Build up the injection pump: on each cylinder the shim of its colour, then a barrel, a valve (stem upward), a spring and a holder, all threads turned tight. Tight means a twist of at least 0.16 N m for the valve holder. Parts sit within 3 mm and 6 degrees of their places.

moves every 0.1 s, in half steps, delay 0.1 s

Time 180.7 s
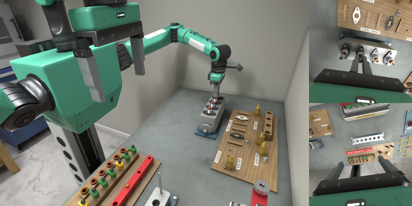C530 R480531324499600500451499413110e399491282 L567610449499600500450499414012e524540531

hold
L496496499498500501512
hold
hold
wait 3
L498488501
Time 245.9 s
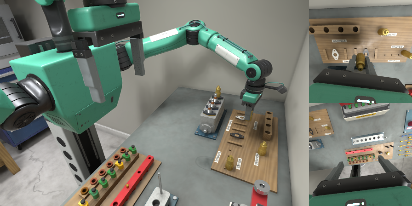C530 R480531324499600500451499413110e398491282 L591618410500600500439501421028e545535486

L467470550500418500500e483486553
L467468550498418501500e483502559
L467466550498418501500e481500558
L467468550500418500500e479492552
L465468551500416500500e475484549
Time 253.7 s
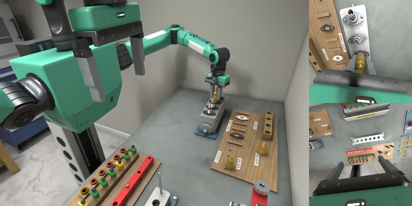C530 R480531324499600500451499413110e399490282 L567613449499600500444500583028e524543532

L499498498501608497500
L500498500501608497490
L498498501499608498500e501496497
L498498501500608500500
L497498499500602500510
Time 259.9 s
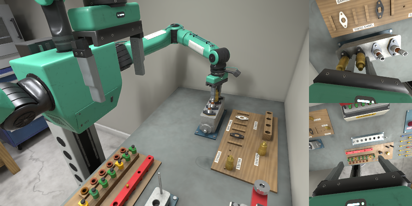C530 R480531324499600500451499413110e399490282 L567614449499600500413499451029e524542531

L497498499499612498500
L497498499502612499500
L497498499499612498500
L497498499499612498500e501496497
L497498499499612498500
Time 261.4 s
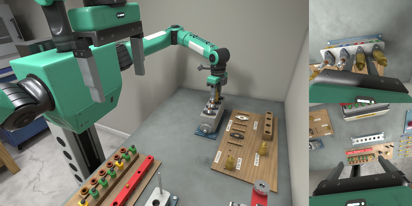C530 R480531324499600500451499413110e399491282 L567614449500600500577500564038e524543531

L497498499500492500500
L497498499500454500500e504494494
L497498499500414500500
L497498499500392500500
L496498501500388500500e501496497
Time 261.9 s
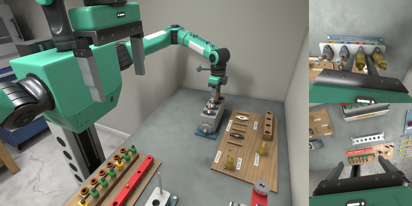C530 R480531324499600500451499413110e399490282 L567614449500600500554500584038e525543531

L498496501500388500500
L497496499500388500500
L497498499500388500500e503498497
L496498501500388500500
L498498501500390500500e502492495
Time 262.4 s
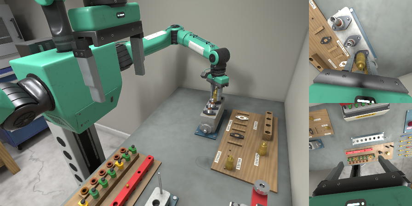C530 R480531324499600500451499413110e399490282 L567614449500600500455500589038e524543531

L497498499500390500500
L497496499500388500500
L497498499500388500500
L498498501500388500500e504496494
L498498501500388500500
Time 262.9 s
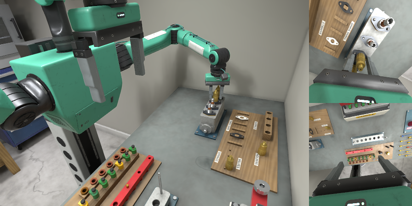C530 R480531324499600500451499413110e399491282 L567614449500600500400500508038e524543531

L497498499500388500500e503496497
L496500499498388501500
L497496499498388501500e501494497
L498498501500390500500
L497496499500390500500
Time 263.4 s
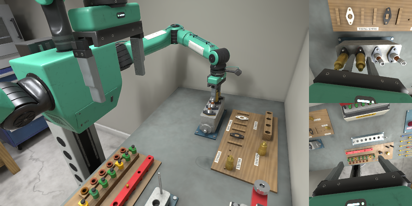C530 R480531324499600500451499413110e399490282 L567614449500600499442499419038e524542531

L497498499500388500500e504498494
L498498501500388500500
L498498501500388500500e502492495
L496498499498388501500
L497496499498388501500
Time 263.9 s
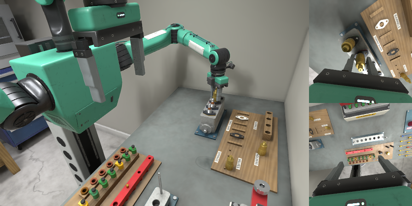C530 R480531324499600500451499413110e399491282 L567614449500600500539500408038e524541531

L498498501500388500500e503498497
L498498501500388500500
L497498499500388500500e504496494
L496498499500396500500
L497496499500434500500
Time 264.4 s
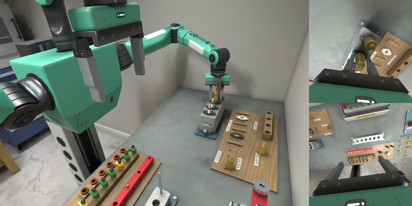C530 R480531324499600500451499413110e399490282 L567614449500600499599500487038e524541531

hold
L498498501
L498498501500500500482
hold
hold
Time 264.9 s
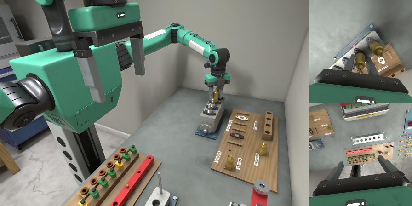C530 R480531324499600500451499413110e399490282 L567614449500600499599500516032e524541531

hold
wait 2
L497498499499546498500e502494495
L497498499499592498500
L498498501500610500500
L498498501500612500500e503502497
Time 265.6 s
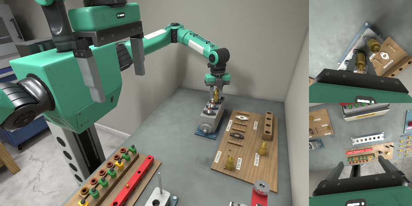C530 R480531324499600500451499413110e399491282 L567614449500600499599500483029e524540531

L498498501501612497500
L498498501501612497500
L498498501500612500500e504498494
L498498501500612500500
L498498501499612498500
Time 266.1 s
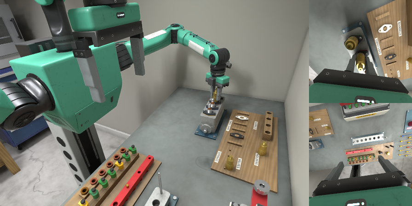C530 R480531324499600500451499413110e399490282 L567614449500600500537500407029e524541531

L498498501499610498500e501498497
L498498501502610499500
L497498499502612499500
L497498499500612500500
L498498501499612498500e501498497
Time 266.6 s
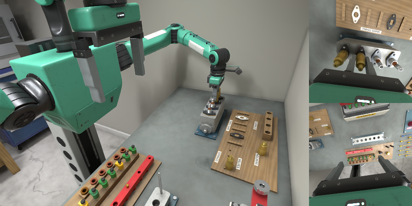C530 R480531324499600500451499413110e399491282 L567614449500600500440500420029e525542531

L498498501499612498500
L497498499500612500500
L497498499502612499500
L497498499499612498500e503500497
L498498501499612498500
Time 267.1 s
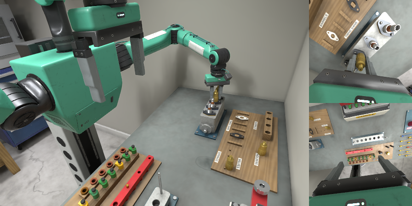C530 R480531324499600500451499413110e399491282 L567614449500600500401500511029e524543531

L497498499500612500500
L497498499502612499500e504498494
L497498499499612498500
L497498499499612498500
L498498501499612498500e501496497
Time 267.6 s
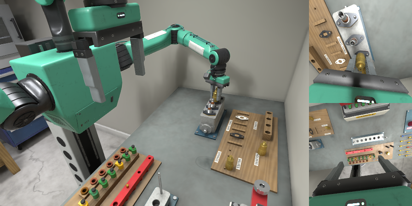C530 R480531324499600500451499413110e399491282 L567614449500600500458500591028e524543531

L498498501499612498500
L497498499500610500500
L497498499500612500500
L498498501500604500510e504500494
L498498501499566498509
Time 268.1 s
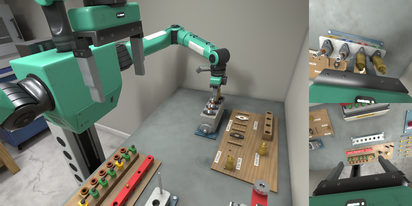C530 R480531324499600500451499413110e399491282 L567614449500600500556500583028e525543531

L498498501499524498500
hold
L498498501500500500500
hold
L497498499500492500500
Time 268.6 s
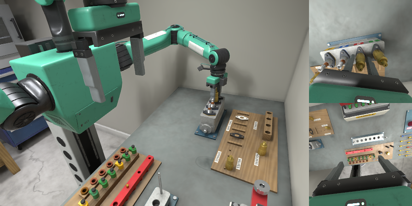C530 R480531324499600500451499413110e399491282 L567614449500600499578500563037e524543531

L497498499500454500500
L497496499500414500500
L498498501500392500500e502492495
L498498501500388500500
L497496499500388500500
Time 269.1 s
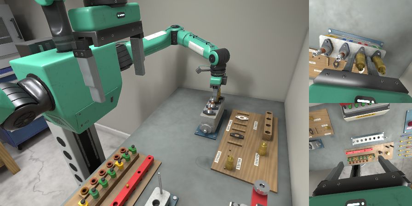C530 R480531324499600500451499413110e399491282 L567614449500600500535500594037e524543531

L496498499500388500500
L497498499500388500500e503496497
L497498499500388500500
L497496499500388500500
L498498501500390500500e503498497
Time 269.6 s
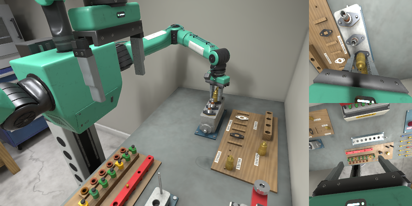C530 R480531324499600500451499413110e399491282 L567614449500600500438500578037e525543531

L498498501500390500500
L498498501500388500500e502492495
L497498499500388500500
L497496499498388501500
L496498499498388501500e501494497
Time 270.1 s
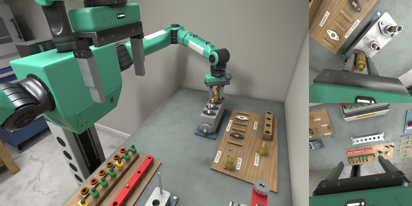C530 R480531324499600500451499413110e399491282 L567614449500600500401500488037e525542531

L496498501500388500500
L497496499500388500500
L497498499500388500500
L498498501500390500500e504498494
L498498501500388500500
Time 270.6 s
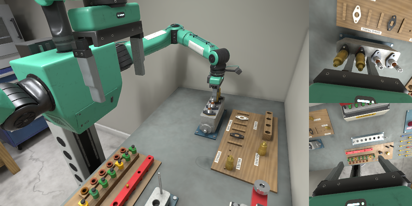C530 R480531324499600500451499413110e399491282 L567614449500600500460500409037e524542531

L497498499498388501500e502492495
L497498499498388501500
L498496501500390500500
L498498501500388500500
L498498501500388500500e504496494
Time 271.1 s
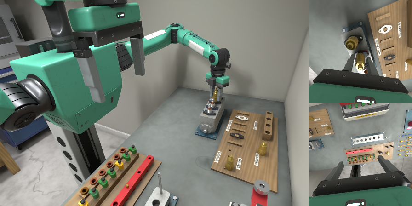C530 R480531324499600500451499413110e399491282 L567614449500600500557500418037e524541531

L497498499500388500500
L497496499500388500500e504496494
L496498499500396500500
L498498501500434500500
hold
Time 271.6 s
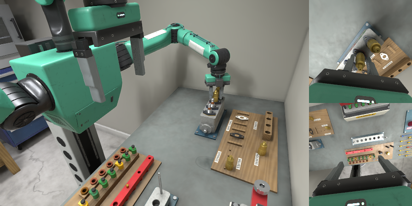C530 R480531324499600500451499413110e399490282 L567614449500600500600500505037e525541531

hold
L496498499499500498482
hold
L498496501500500500500
hold
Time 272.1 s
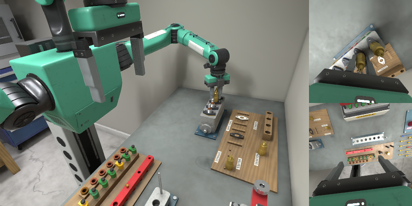C530 R480531324499600500451499413110e399490282 L567614449500600500599500516028e524541531

hold
hold
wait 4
L498496501500546500500e502492495
L498496501500592500500
L498496501501610497500
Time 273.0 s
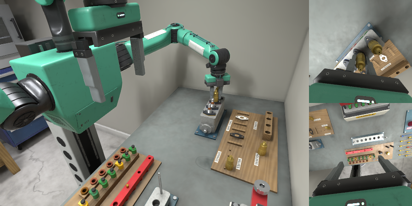C530 R480531324499600500451499413110e399491282 L567614449499600499600501493028e524541531

L498496501501610497500e503502497
L498496501500612500500
L500496500500612500500e504498494
L498496501499612498500
L498496501501612497500
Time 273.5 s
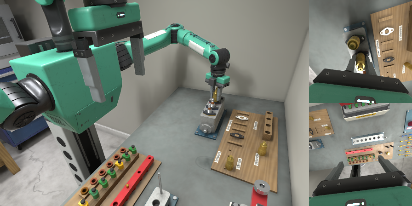C530 R480531324499600500451499413110e399490282 L567614449499600499546500411028e524541531

L498496501502612499500e504496494
L497496499502612499500
L497496499500612500500
L498496501500612500500e504500494
L498496501499610498500
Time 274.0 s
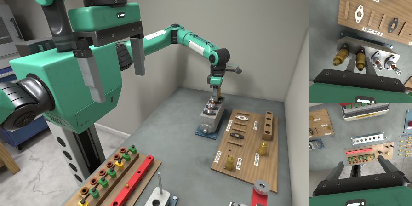C530 R480531324499600500451499413110e399490282 L567614449499600499448499415028e524542531

L498496501501612497500
L498496501501612497500e504500494
L498496501502612499500
L498496501500612500500
L498498501499612498500e502498495
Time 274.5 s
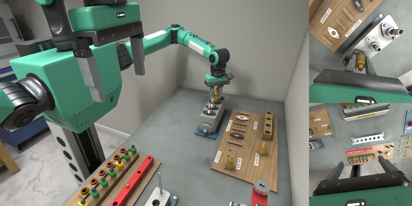C530 R480531324499600500451499413110e399490282 L567614449499600500400499501028e524542531

L497496499499612498500
L497496499501612497500
L498496501501612497500e504500494
L498496501500612500500
L497496499500612500500
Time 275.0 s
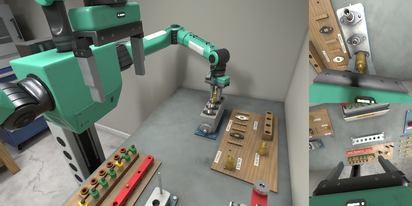C530 R480531324499600500451499413110e399491282 L567614449500600500449500586028e524543531

L497496499499610498500e504500494
L498496501499612498500
L498496501499612498500
L498498501502612499500e504498494
L498496501502604499510
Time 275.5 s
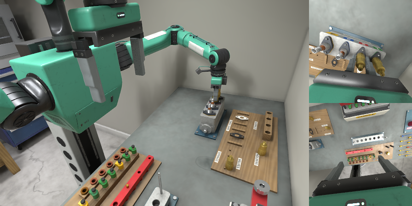C530 R480531324499600500451499413110e399490282 L567615449500600499547501588028e524543532

L498496501500566500509
L496498501500526500500
hold
L497498499500492500500
L497498499500454500500
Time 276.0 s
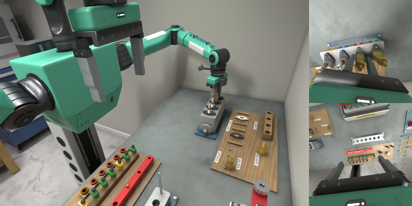C530 R480531324499600500451499413110e399490282 L567614449500600500578500563037e524543532

L497498499500414500500e504498494
L497496499500394500500
L497496499500390500500e502492495
L498498501500390500500
L497498499500390500500
